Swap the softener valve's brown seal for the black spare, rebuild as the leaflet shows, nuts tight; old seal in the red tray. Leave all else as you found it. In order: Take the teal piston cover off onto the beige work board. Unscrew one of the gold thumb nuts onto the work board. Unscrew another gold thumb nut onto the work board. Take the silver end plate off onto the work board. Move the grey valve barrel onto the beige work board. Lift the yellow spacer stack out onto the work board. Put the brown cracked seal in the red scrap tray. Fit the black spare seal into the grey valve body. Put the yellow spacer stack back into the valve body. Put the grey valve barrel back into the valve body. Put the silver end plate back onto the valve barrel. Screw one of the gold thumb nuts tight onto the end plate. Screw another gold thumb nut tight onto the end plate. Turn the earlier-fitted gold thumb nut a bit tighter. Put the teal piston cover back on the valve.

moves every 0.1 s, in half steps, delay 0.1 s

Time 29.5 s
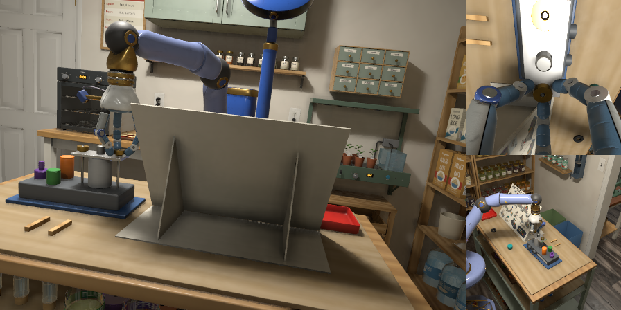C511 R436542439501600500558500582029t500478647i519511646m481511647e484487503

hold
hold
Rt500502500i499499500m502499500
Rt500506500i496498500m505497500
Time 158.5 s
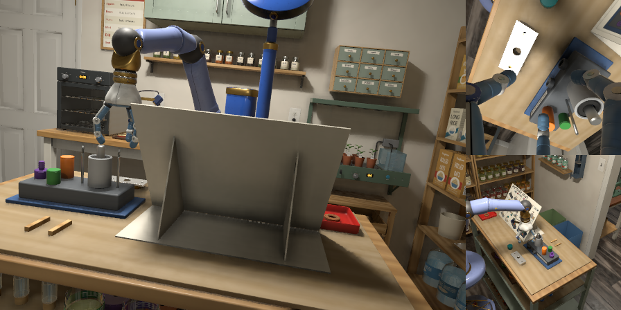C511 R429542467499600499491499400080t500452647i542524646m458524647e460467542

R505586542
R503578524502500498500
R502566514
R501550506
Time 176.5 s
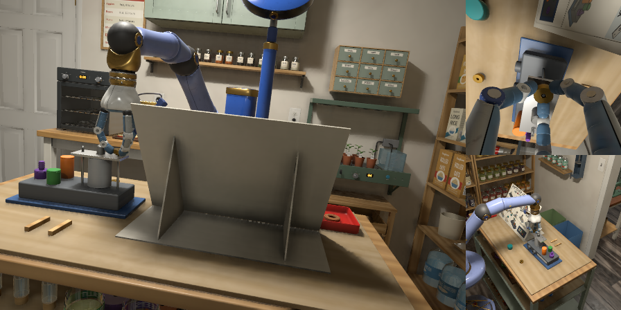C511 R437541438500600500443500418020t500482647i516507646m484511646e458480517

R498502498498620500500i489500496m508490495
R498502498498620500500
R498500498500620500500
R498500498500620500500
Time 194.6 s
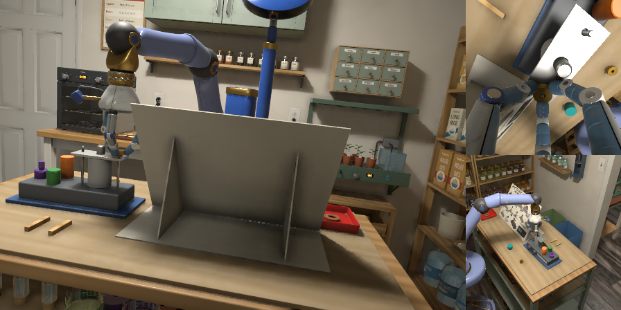C511 R436541439500600500515500599020t500482647i514508646m482509647e474481511

R502502500500532500500i491500496m511491494
hold
hold
R502498500t500504498i495499498m507495497
R502496500500496500500t500501500i499500500m501499500
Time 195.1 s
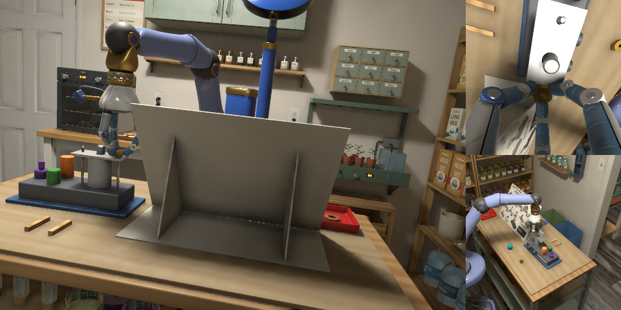C511 R435541439500600500539500592021t500482646i514509646m481509647e475481510

R506488499500478500500t500499500i501501500m499500500
R508482499500456500500t500498500i501501500m499500500
R506484499500424500500t500499499i501501499m498501499
R502494500500398500500t500498500i501501500m498501500
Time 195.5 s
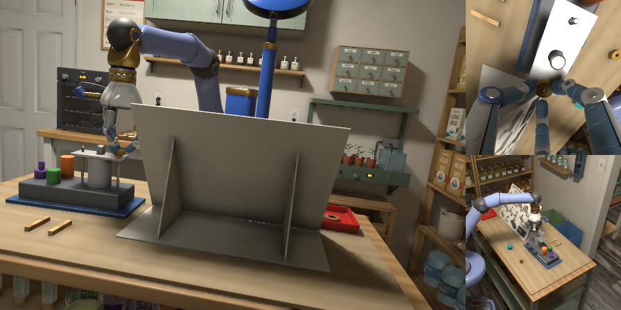C511 R437539438500600500518500598024t500480647i516510646m480509647e474481510

R498500500502384500500t500498500i503501500m500501500
R498500500502380500500t500498500m501501500
R500498500500380500500m501501500
R500498502500382498500i502500501
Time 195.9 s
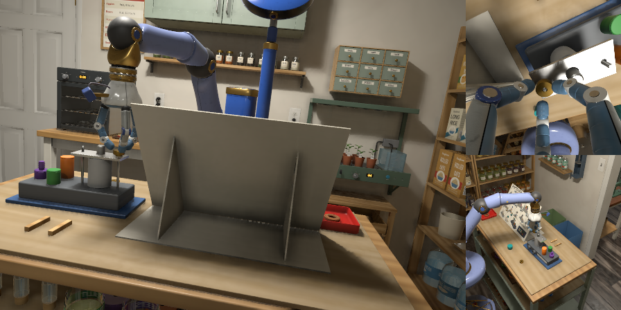C511 R437539438500600501439499579028t500478647i518511646m480510647e471480511

R500500502500382498500
R500500500500380500500
R498500500500382500500
R498500500502382500500
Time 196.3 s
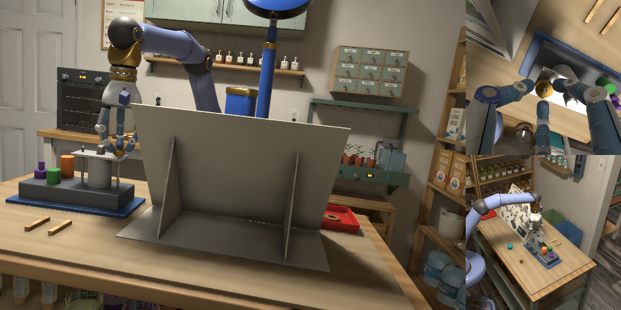C511 R437539438499600500400499504029t500478647i520511647m480511647e468479513

R500500500502380500500
R500500500500380500500
R500500502500382498500
R500500500502382498500
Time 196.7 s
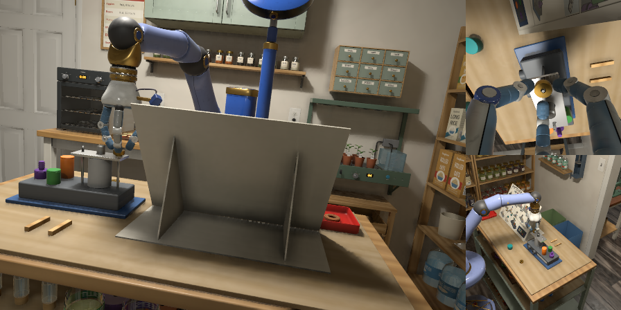C511 R437539439500600500441500419029t500478647i520511647m480511647e464479515

R500500500502382500500
R500500500500382500500
R500498500500382500500
R500498500500380500500
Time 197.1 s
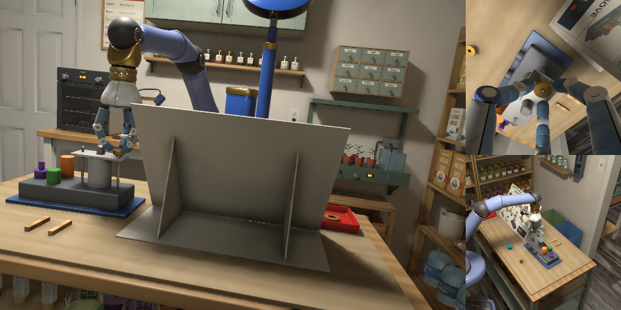C511 R437539438500600500512500401029t500478647i520511647m480511647e462479516

R500500500502382500500
R498500502502382500500
R498500500500380500500
R500500500500380500500
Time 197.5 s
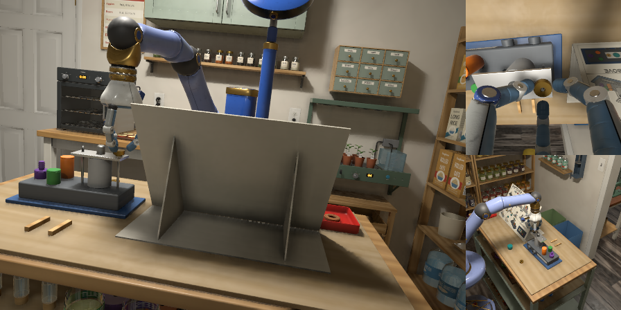C511 R437539438500600500584500446029t500478647i520511647m480511647e459479517

R500500500500382500500
R500500500502382500500
R500500500502382500500
R500500500500380500500
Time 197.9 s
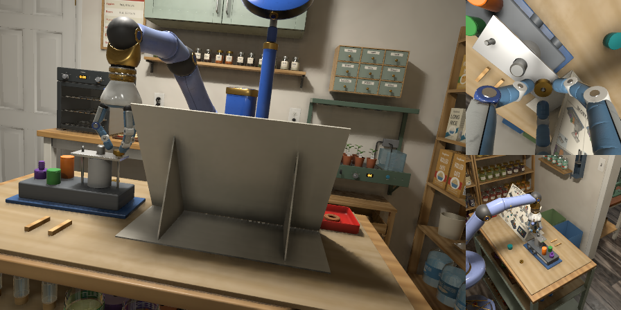C511 R437539438500600500596500528029t500478647i520511647m480511647e455480518

R500504500500382498500
R500506502500386498500
R500510500500410500500
R500512500500438500500
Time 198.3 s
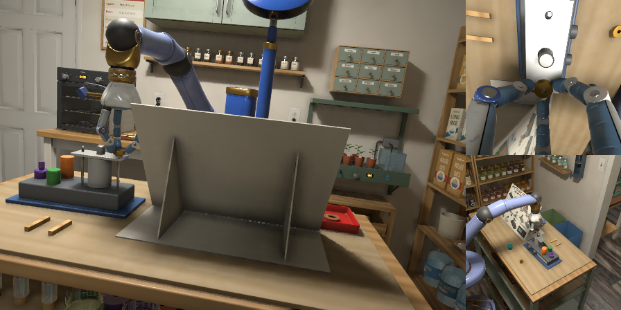C511 R437540438501600500544500590029t500478647i520511647m480511647e452481518

R500510500500470500500
R498504500500490500500
hold
hold
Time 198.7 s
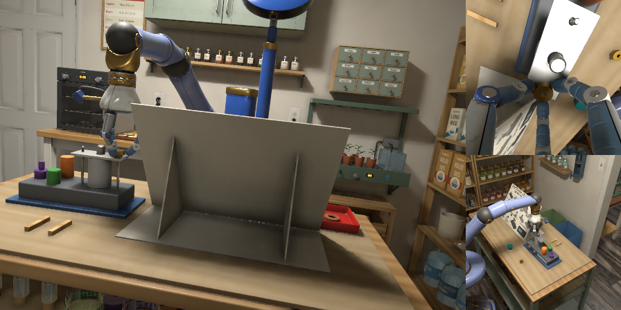C511 R437541438500600500524500597029t500478647i520511647m480511647e450482518

Rt500503500i497498500m503499500
Rt500505500i495497500m505498500
Rt500505500i495497500
Rt500499500m505497500
Rt500503498i495498497m504498498
Rt500507497i491495495m508496496
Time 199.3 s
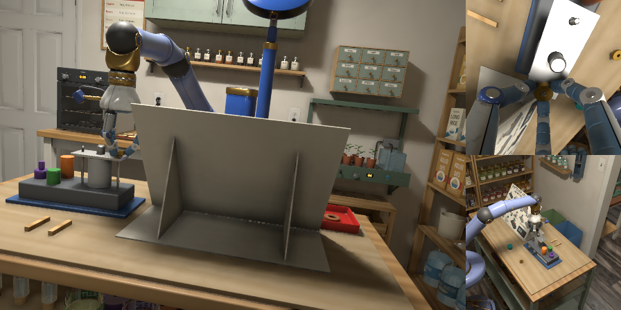C511 R437541438500600500525500597022t500480646i517509647m484509647e450482518

Rt500510496i488493493m511494494
Rm511494494
R500498500500506500500
R500498500500536500500
R500498500500570500500
R500498500498598500500
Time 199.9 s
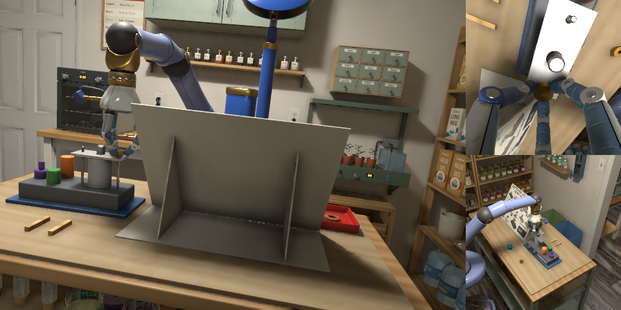C511 R437541438500600500534500594021t500482646i516509647m484509646e451482518

R500498502498612502500
R500498502500620500500
R500498500500618500500
R500498500500620500500
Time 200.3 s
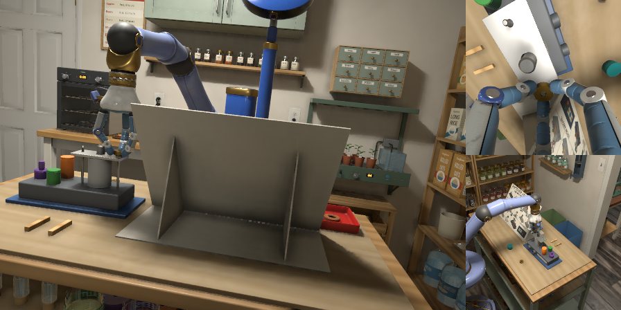C511 R437541438500600500590500543021t500481646i516509647m484509646e454480518

R500498502500620500500
R500498500500620500500
R502498500500620500500
R502498500500618500500
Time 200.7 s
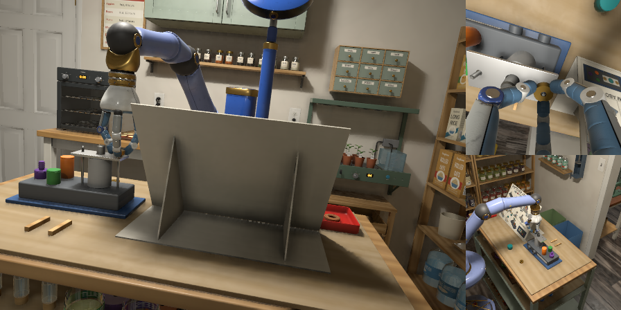C511 R436541438500600500586500449021t500481646i517509647m485509646e459479517

R500498500500620500500
R500498500500618500500
R500498500500620500500
R500498500498618500500
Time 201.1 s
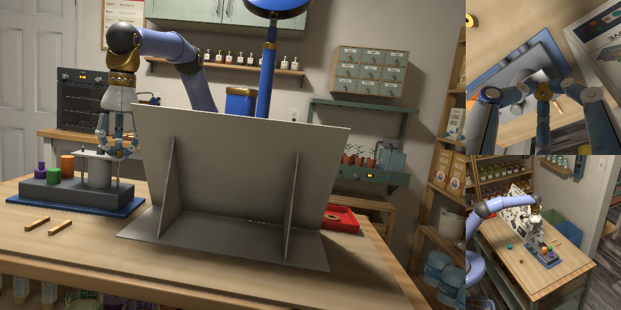C511 R436541438500600500526500404021t500481646i517508647m484509646e461479516

R500498498498618502500
R500498498500620500500
R500500498500620500500i488495494m509493495
R498502500500620500500t500510496i488498496m506489495
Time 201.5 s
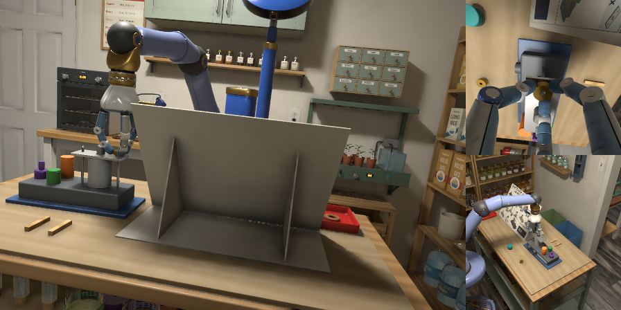C511 R436541438500600500444500417021t500480647i516506646m487512646e464479515

R496502502498622500500i488501496m506487494
R496500502498620500500
R496500502498620500500
R496500502500620500500
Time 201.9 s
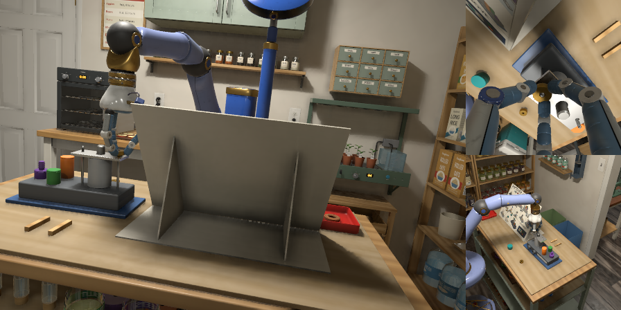C511 R436541438499600500401499490020t500481646i515507646m484511647e468480513

R499500504500620500500
R499500504500620500500
R499500504500620500500i491499496m509488494
R500500502500618500500
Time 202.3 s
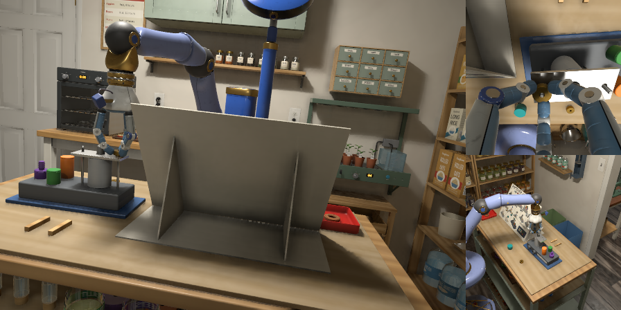C511 R436541438500600500429500570020t500481646i514507646m483510647e470480512

R501502504500620502500i490502497m509487494
R500504502500620500500i489505497m509487493
R500502502500612498500
R502502502500572500500i491500496m511489493
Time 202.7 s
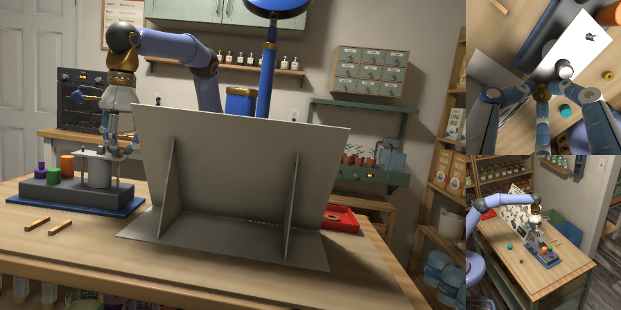C511 R435541439500600500507500600020t500482646i514508646m481509647e474481510

R502502500500528500500
Ri493499497m512490493
hold
Rt500506497i495499498m510493495
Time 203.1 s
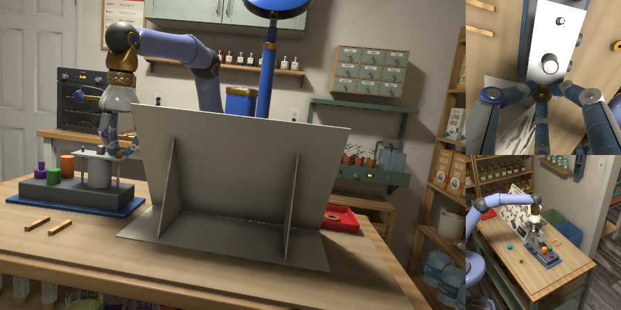C511 R435541439500600500538500592021t500482646i513509646m481509647e475481510

Rt500502499i498500499m503497499
Rt500499500i500501500m499500500
Rt500499500i501501500
Rt500498500i501501500m498500500
Rt500498500i501501500m498501500
Rt500494500i506503500m495503500
Rt500494500i508504500m498503500
